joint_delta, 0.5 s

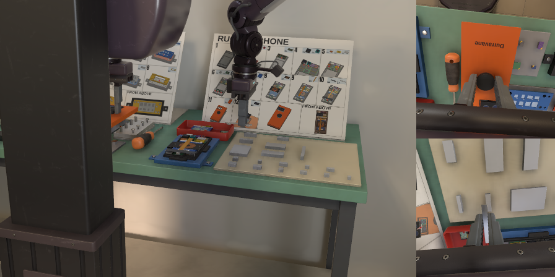R joints 90 28 -118 79 -62 5 53, 533 -170 915, 0 0 -100, -100 1 0, 8. L joints 78 43 -96 109 -79 -13 155, 411 158 953, 0 0 -100, 0 100 0, 28. Torso joints 841. Base. Camera -723 -377 1283, 92 22 -31, 24 -97 2

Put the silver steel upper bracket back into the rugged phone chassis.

R486438539605469439654492 L503501502502497503502472 T497 B500500500
